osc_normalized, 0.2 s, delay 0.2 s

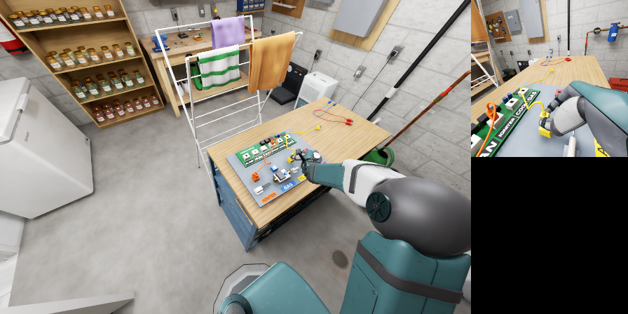R 490 499 65, -4 73 -69, 100 1 -5, 0, tips 16 36 124, 17 58 124, 7 45 64. Base. Head 58 52. Camera -21 236 684, 33 52 -79, 85 -53 0

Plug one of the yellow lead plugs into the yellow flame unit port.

[-0.005, 0.001, -0.039, 0.000, 0.000, 0.000, 1.00, 0.000, 0.000, 0.000, 0.000, 0.000, 0.000, 0.000, 0.000, 0.000, 0.000, 0.000, 0.000, 0.000, 0.000]
